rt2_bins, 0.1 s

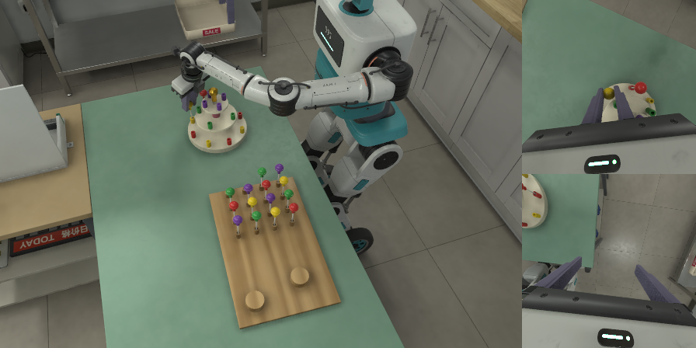R 370 -420 232, 0 0 -100, 0 -100 0, 128. L 592 -92 108, 12 -27 -96, -83 -55 5, 25. Base. Camera 676 1048 1148, -18 -59 -79, -96 29 0

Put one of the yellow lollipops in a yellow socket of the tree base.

0 128 128 128 128 128 128 0 128 128 128 128 129 128 176 128 128 128
